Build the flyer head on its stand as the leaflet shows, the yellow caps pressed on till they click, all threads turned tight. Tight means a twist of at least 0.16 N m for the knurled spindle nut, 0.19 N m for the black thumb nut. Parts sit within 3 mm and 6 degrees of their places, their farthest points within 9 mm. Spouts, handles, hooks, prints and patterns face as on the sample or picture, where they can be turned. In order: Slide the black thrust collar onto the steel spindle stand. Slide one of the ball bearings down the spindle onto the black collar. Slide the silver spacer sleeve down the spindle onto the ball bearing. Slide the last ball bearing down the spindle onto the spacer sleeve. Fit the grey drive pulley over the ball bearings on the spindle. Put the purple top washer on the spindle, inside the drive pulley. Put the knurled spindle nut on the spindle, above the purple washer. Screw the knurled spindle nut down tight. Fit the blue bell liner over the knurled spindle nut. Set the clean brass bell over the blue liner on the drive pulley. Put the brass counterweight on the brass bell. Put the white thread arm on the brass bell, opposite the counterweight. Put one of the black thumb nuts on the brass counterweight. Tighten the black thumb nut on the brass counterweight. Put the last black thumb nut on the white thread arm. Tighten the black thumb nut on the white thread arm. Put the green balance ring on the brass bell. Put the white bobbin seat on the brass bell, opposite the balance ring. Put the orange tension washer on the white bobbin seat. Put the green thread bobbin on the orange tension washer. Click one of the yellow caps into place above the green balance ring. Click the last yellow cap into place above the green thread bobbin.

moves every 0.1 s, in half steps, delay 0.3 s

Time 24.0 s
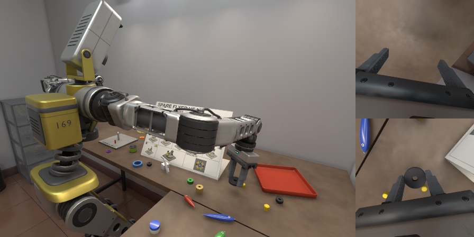C516 R549604396485599495469500595047e510539345 L361583571500600500409500541110e315533516

R411480562503504501500
R409480562501504502500
R409480562501504502500
R411482562501506502500
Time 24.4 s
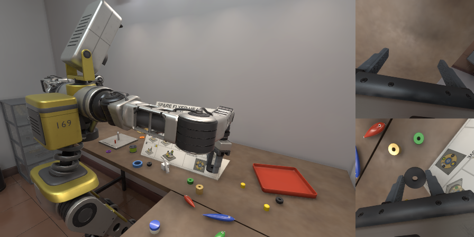C516 R529599409484599495471500596047e511539346 L361583571500600500409500541110e315533516

R413480561
R411480562501504502500e532474559
R411480562501504502500e533466571
R411480562501504502500
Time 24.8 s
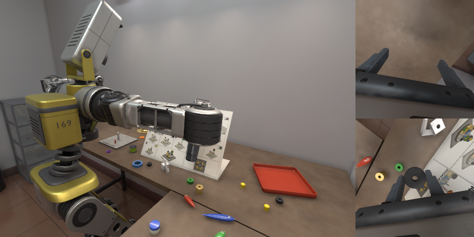C516 R510595423484599495475501597047e516536354 L361583571500600500409500541110e315533516

R413480561500506500500
R414480563
R412480564501504502500
R412484565501506502500e506462616
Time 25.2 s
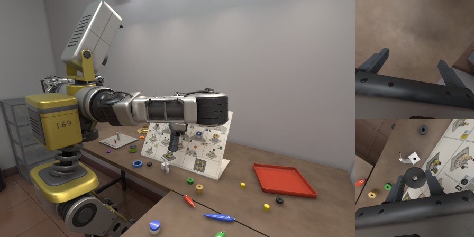C516 R490590436484599496478501598047e524528371 L361583571500600500409500541110e315533516

R413488567503508501500e494466620
R416490571503508501500e480468623
R417494572501508502500
R417498574501510502500
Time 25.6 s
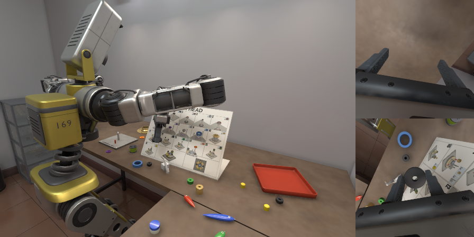C516 R471587450484599496482501598047e525520397 L361583571500600500409500541110e315533516

R418502576501510502500
R421506579502510499500
R421510579502512499500e438496599
R424512581503514501500e435500588
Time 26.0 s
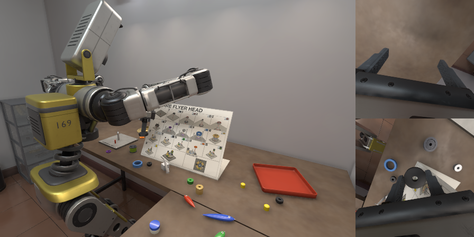C516 R453586466483598497488501599047e517517423 L361583571500600500409500541110e315533516

R424514583503514501500e430506581
R424514583501512502500
R426514580500512500500
R433512576502512499500
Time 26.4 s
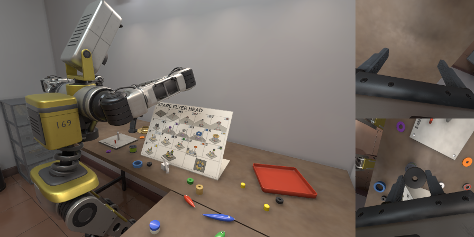C516 R436589483483599499497501600047e502517443 L361583571500600500409500541110e315533516

R440510567503510501500
R458508550503508501500
R475504532502506499500
R489502516
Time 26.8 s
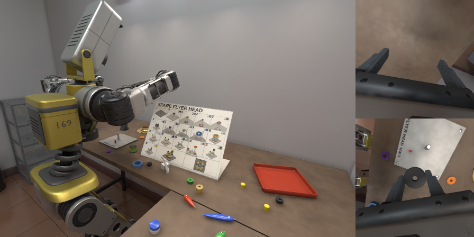C516 R420592498483598500506501600047e486521456 L361583571500600500409500541110e315533516

hold
hold
hold
R494502506
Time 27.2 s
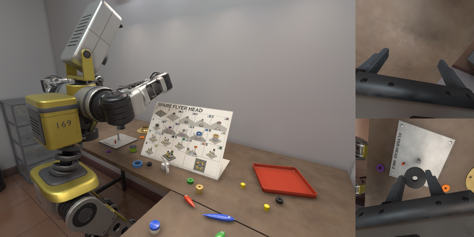C516 R416592502483599501508501600047e482522459 L361583571500600500409500541110e315533516

R485504511
R473510515
R468514519
R478520516
R490526508
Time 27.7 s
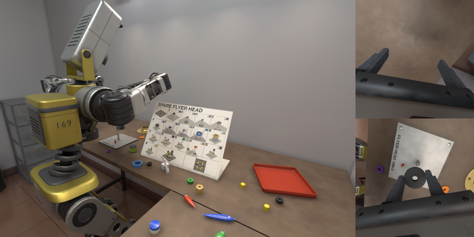C516 R414593504483599501508501600047e478524460 L361583571500600500409500541110e315533516

R497524503
R500518500
R500520500
R500526500
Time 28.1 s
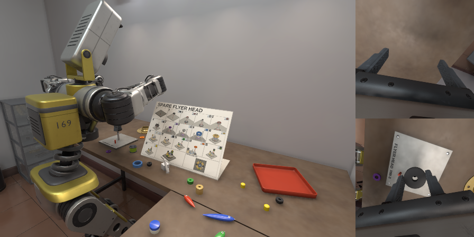C516 R410598506483599501508501600047e474527462 L361583571500600500409500541110e315533516

R500532500
R501538502
R503538501
R503536501
